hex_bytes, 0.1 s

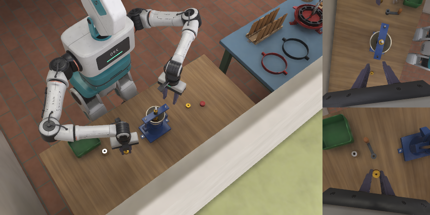R -121 1449 555, 0 100 1, 97 0 24, 26. L 99 1301 786, 0 100 0, -86 0 52, 47. Base. Camera 1546, 4 87 49, 100 -4 0

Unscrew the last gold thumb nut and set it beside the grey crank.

7A77BB90B80D80F8B4FFF8D284274E8037F690CA14800800800
